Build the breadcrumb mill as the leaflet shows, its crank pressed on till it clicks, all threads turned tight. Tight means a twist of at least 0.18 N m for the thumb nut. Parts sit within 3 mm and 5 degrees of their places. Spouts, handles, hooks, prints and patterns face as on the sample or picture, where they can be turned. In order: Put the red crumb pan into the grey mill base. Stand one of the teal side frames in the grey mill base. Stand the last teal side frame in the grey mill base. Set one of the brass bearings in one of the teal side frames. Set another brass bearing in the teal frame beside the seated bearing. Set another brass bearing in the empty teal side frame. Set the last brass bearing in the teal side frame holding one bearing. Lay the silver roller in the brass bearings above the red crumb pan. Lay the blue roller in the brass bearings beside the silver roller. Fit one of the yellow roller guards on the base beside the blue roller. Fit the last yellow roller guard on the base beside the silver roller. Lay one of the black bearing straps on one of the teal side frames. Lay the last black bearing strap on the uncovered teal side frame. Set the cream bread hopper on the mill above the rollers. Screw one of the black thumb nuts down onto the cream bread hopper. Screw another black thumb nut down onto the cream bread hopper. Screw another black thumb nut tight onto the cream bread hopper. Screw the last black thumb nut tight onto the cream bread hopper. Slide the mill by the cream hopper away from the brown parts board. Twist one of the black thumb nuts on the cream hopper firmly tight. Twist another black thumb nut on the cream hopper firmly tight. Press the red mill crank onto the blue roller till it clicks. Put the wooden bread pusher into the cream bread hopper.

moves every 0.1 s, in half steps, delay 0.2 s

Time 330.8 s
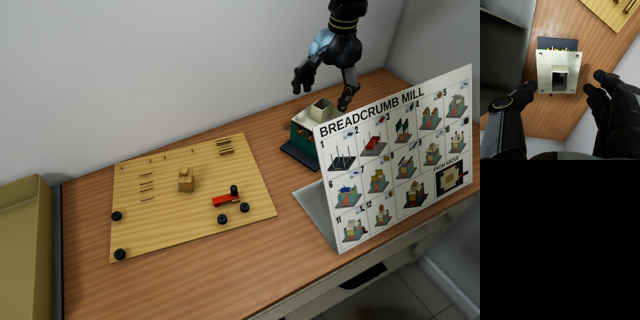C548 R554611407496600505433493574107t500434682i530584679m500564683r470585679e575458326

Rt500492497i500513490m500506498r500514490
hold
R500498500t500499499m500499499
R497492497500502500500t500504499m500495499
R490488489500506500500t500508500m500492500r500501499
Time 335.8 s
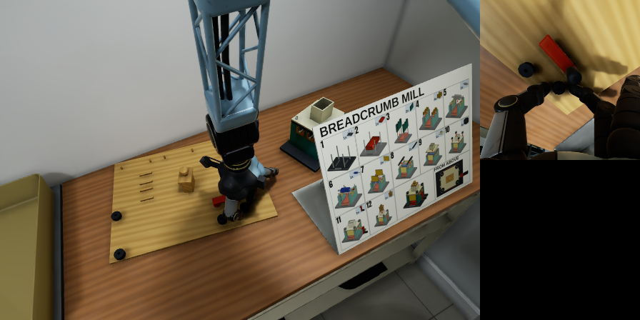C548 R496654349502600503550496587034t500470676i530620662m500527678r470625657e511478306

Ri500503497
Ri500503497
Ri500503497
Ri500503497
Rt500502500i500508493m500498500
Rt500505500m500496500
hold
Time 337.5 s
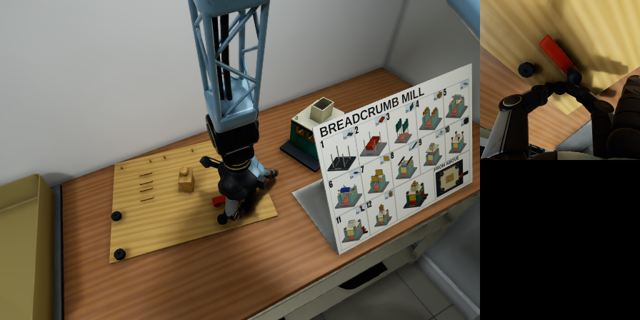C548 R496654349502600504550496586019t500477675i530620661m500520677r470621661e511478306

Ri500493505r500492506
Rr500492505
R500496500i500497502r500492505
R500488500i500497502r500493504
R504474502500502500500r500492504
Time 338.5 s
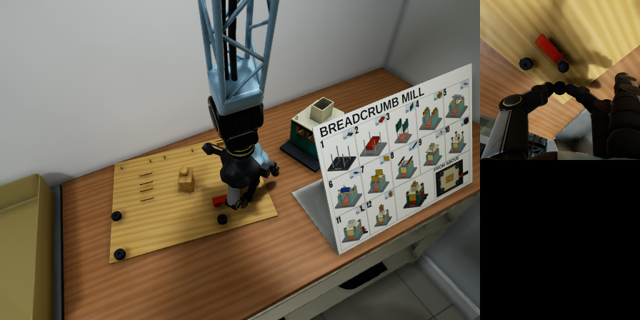C548 R499644352502600504554496584019t500478675i530607671m500520677r470599674e515472302

R583428560498530499500
R585430564501532498500
R587430565501532498500
R587432565498532499500
R587434565498532499500
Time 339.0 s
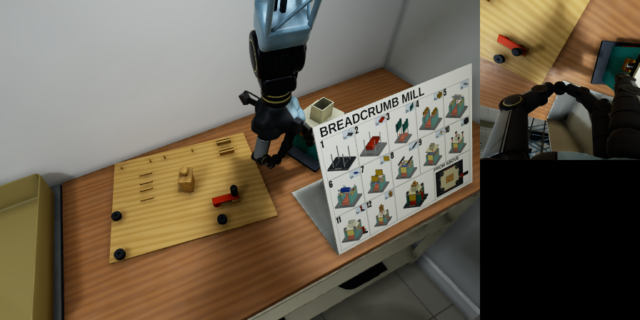C548 R520624367503600503575496566019t500478675i530607671m500520677r470595676e528461301

R587440565501532498500
R583454561501530498500
R572480554501526498500
R559508546500522500500
R541536531500516500500
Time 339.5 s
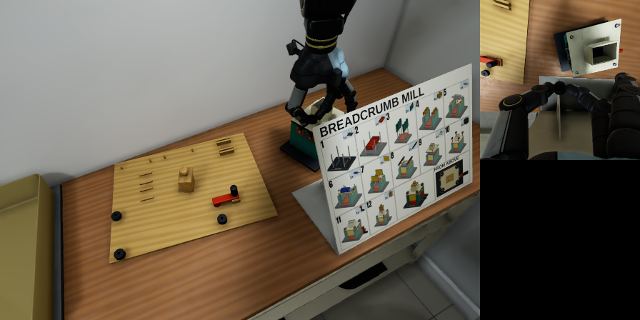C548 R545609385504600502592496540019t500478675i530607671m500520677r470595676e539456305

R525552518501508498500
R512552507501504498500
R501538503
R502524501
R500514500
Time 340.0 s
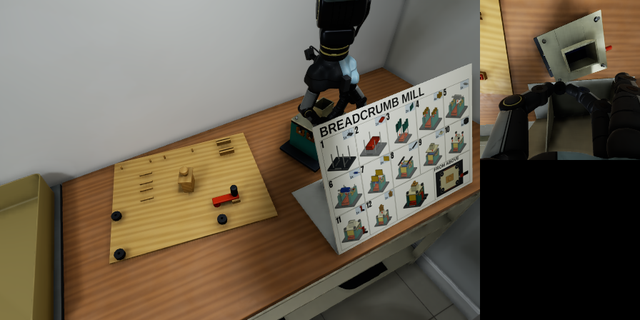C548 R551620390504600501595496532019t500478675i530607671m500520677r470595676e539462314

hold
hold
hold
hold
hold
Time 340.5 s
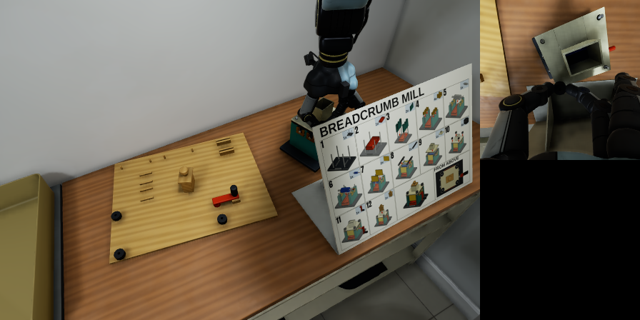C548 R551622390504600501595496532019t500478675i530607671m500520677r470595676e538464316

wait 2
R503502499
R504502500501498503500
R505502498
hold
R503502499
R500506500
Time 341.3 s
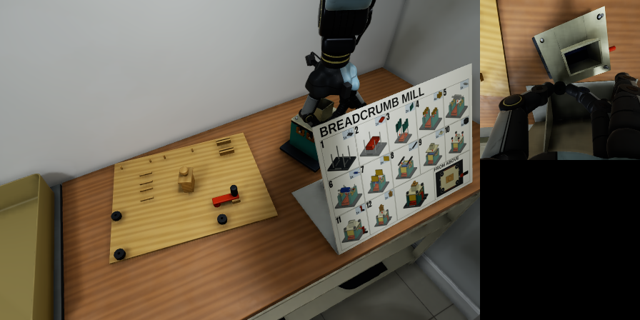C548 R552623390503600502594497533019t500478675i530607671m500520677r470595676e540464316

R502510501
R500512500
R500512500
R500510500
R500510500
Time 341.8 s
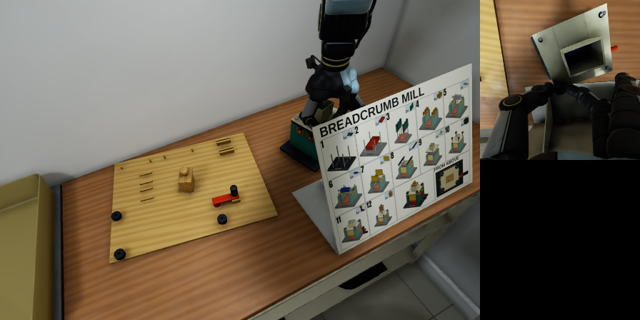C548 R552625390503600502594497533019t500478675i530607671m500520677r470595676e539465318

R500500500
hold
hold
hold
hold
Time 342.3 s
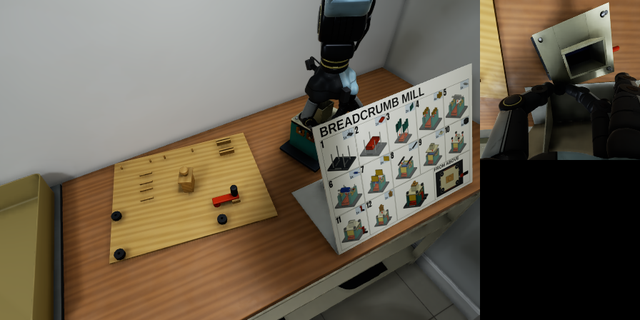C548 R552625390503600502594497533019t500478675i530607671m500520677r470595676e539465318

hold
R502500501502514501500
R502500501502528501500
R500500500500534500500
R500500500500534500500
R500502500500534500500
R502502501500532500500
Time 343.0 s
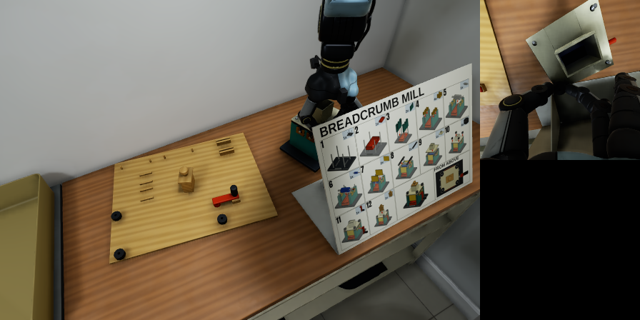C548 R552625390503600502599497516019t500478675i530607671m500520677r470595676e537466317

R502500501500520500500
hold
hold
R502502501497500497500t500507498m500491497
R503500499495500496500t500502499m500497499
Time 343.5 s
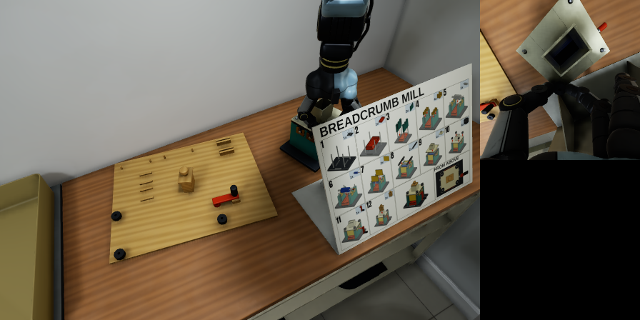C548 R552625390503600501600497495019t500477675i530607671m500519677r470595676e534468317

R504500500t500499500m500501500
R507502499
R509502500m500501500
R512502499t500500499m500502500
R513502499t500499499m500503500
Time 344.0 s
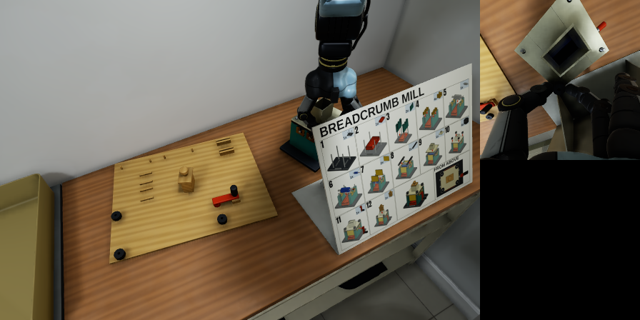C548 R553625390505600499600495495022t500475676i530607671m500520677r470595676e532469317

R515502500
Rm500502500
R507502499t500505499
Rt500506499
Rt500507499
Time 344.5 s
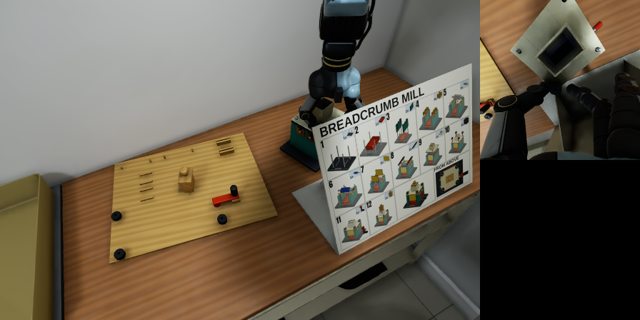C548 R554625390505600499600495494031t500469676i530607671m500523677r470595676e533468317

Rt500508499
Rt500509499
hold
Rt500509498
hold
R502502501501498498500
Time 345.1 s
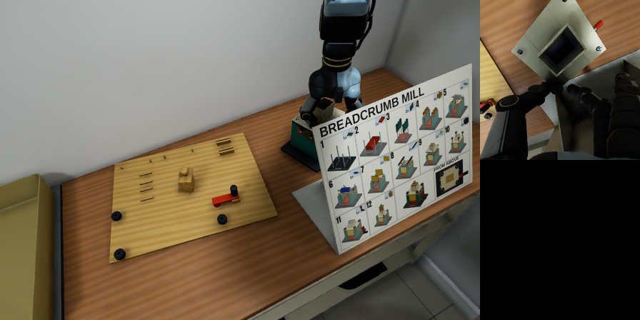C548 R554625390505600499600495494029t500472676i530607671m500523677r470595676e533468317

R497502501t500507498
R497502501
R499500502501500498500
hold
Rt500503499
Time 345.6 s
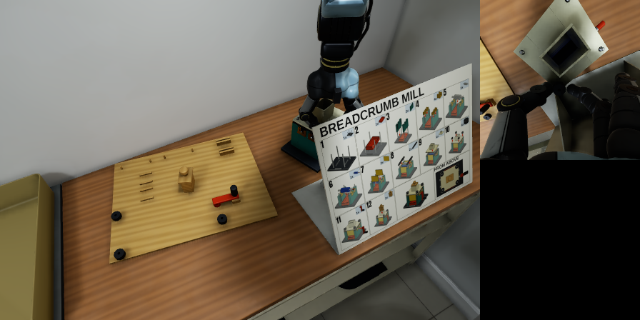C548 R554626390505600500600495495025t500476675i530607671m500523677r470595676e533469317

hold
Rt500502499
Rt500501499
hold
Rt500501500
R502500496t500501500
R501500492499500502500t500501500
R506498487t500501500
R514498484t500500501
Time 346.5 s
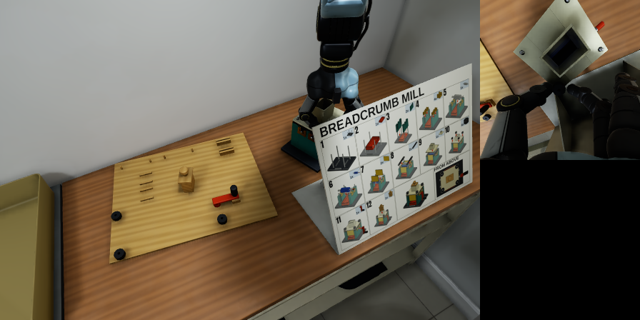C548 R554626390506600500600494495025t500475675i530607671m500523677r470595676e532469316

R513500499t500501500
R508500526t500502499
R512502538
R520502533
R513500521t500505498
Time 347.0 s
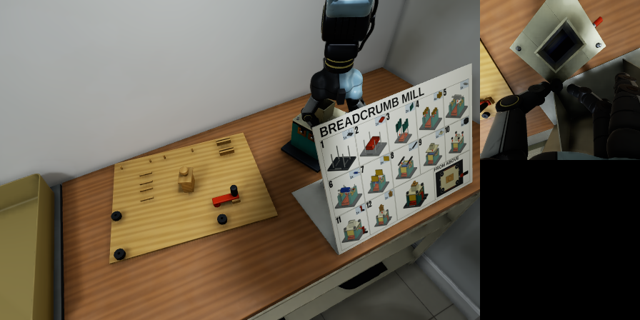C548 R555625390505600500600495495030t500471676i530607671m500524677r470595676e534468317

R493500510t500506498
R475500498
R463498486t500502500i500501499r500502499
R471498472t500498501i500509493m500501500r500515492
R486500461i500514490r500517491
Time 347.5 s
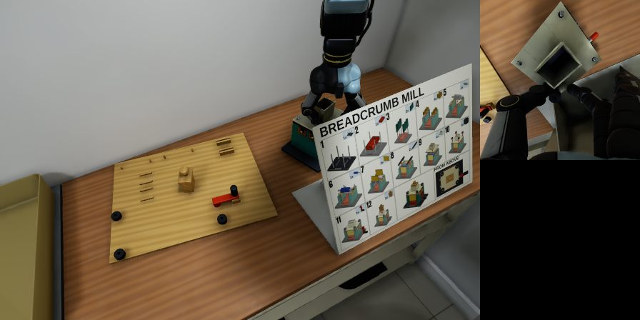C548 R554626394505600499600495495025t500475674i530607671m500524677r470595676e532470318

R490502458m500498500r500516490
R482500466r500512492
R489500480m500496499
R508500491t500499500i500501499m500495499
R528502501i500501499m500498500r500501498
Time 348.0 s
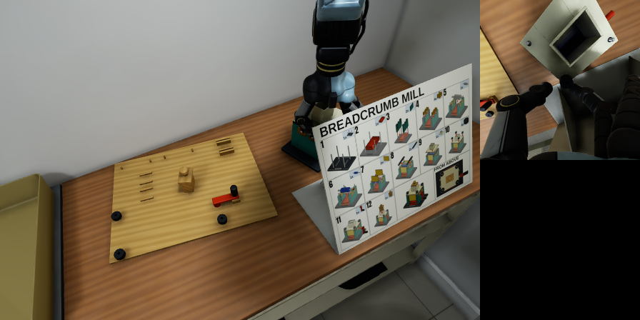C548 R550625386505600500600495495031t500474675i530620662m500528678r470614666e531467314

R537500514i500503497m500501500r500503497
R529500528i500504497r500505496
R515500540r500507493
R510500542i500502498
R518502534
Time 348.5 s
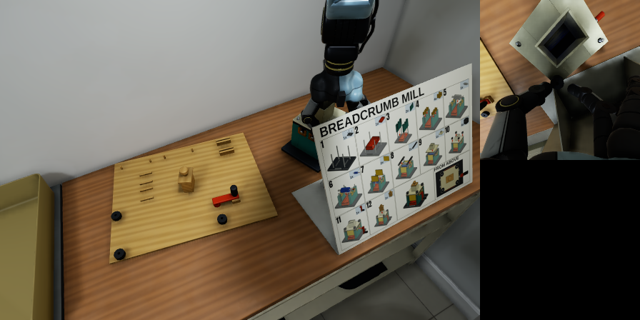C548 R555626388505600499600495495032t500471676i530623658m500525678r470618663e534468317

R513500521t500503500r500505496
R491500509
R472500499t500504500
R463500486t500501500r500504496
R472500470
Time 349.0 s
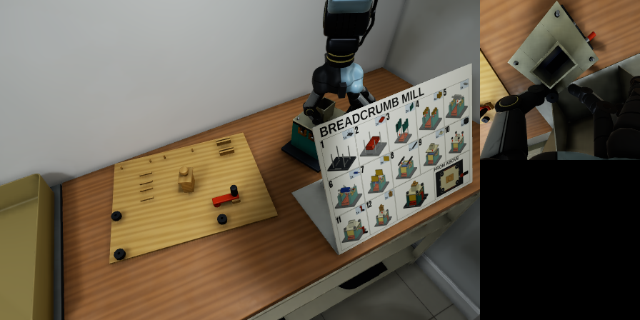C548 R556626395505600499600495495030t500472676i530624657m500526678r470622660e533470320

R487498459t500499500r500503497
R490500458i500501500m500498500r500503497
R481500468m500496500
R490500483m500495500
R514500498m500496499
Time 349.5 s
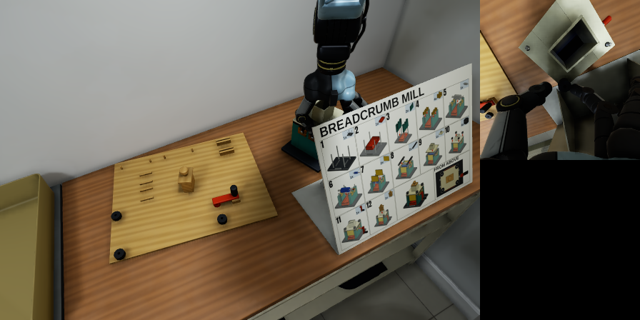C548 R551626387505600500600495495033t500473676i530624657m500529678r470621660e532468315

R527500512r500503497
R523500528m500500499
R510500526m500501500
R502500514r500503497
hold
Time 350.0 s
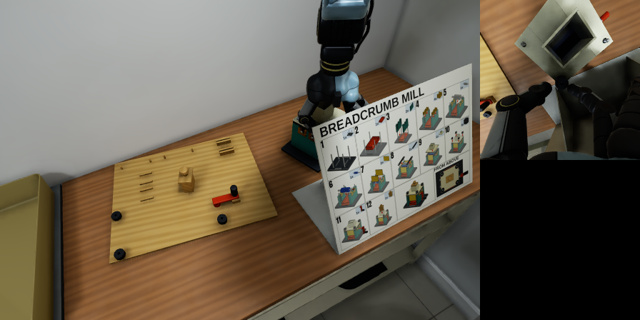C548 R553626388505600500600495495029t500472676i530625657m500524678r470620661e533467316

Rr500503497
R500500500r500503497
Rr500506494
hold
hold
R501500498500502500500
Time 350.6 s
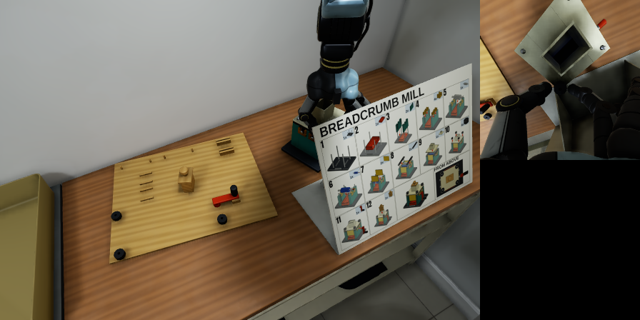C548 R553626390505600500600495495029t500472676i530625657m500525678r470619662e533468317

R504498495
R509498489
R514500489
R511500509
R507500534
R514500539
